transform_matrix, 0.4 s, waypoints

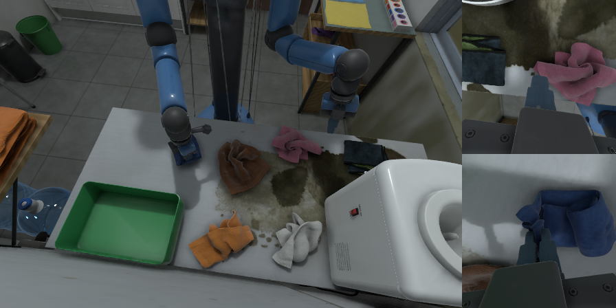R 486 -54 821, -1 -1 -100, -76 -65 1, 8. L 375 432 953, 18 17 -97, -15 -97 -20, 0. Base. Camera 823 145 1540, -45 -5 -89, -14 99 2
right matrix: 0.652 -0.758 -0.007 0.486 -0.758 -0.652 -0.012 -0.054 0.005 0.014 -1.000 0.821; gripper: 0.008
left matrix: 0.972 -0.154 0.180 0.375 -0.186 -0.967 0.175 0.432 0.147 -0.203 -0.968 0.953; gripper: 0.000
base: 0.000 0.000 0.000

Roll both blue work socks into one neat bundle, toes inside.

right matrix: 0.761 -0.648 0.028 0.462 -0.648 -0.761 0.031 -0.070 0.001 -0.042 -0.999 0.844; gripper: 0.007
